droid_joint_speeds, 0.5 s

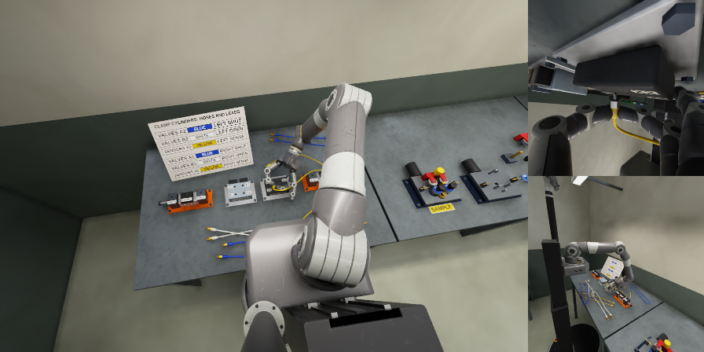R joints 22 81 14 80 -16 93 74, 422 46 66, -67 58 -45, -60 -79 -12, 6, tips 0 -17 158, 30 94 176, 0 12 161, -30 95 176. Torso joints 978. Base. Head -7 62. Camera 3 149 978, 47 -6 -88, -13 -99 0

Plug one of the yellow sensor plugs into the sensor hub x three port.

[0.00, 0.00, 0.00, 0.00, 0.00, 0.00, 0.00, 1.00, 0.000, 0.000, 0.000, 0.000, 0.000, 0.000, 0.000, 0.000, 0.000, 0.000, 0.000, 0.000, 0.000, 0.000, 0.000, 0.000, 0.00, 0.00]
